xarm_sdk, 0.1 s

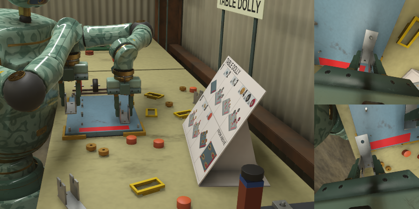R 353 -99 121, 0 0 -100, 87 49 0, 34. L 461 56 47, 0 0 -100, 87 50 0, 34. Base. Camera 954 -1043 495, -30 89 -33, 94 33 2
right.set_servo_cartesian([352.9, -99.2, 120.9, -179.7, 0.1, 119.5])
right.set_gripper_position(259)
left.set_servo_cartesian([460.9, 55.8, 46.6, -179.8, 0.0, 120.0])
left.set_gripper_position(260)
base.move(0.0, 0.0, 0.0)

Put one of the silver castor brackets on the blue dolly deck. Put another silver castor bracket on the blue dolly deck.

right.set_servo_cartesian([352.9, -99.1, 121.6, -179.8, 0.1, 119.5])
right.set_gripper_position(0)
left.set_servo_cartesian([460.5, 55.6, 46.1, -179.8, -0.1, 120.0])
left.set_gripper_position(375)
base.move(0.1, 0.0, 0.0)
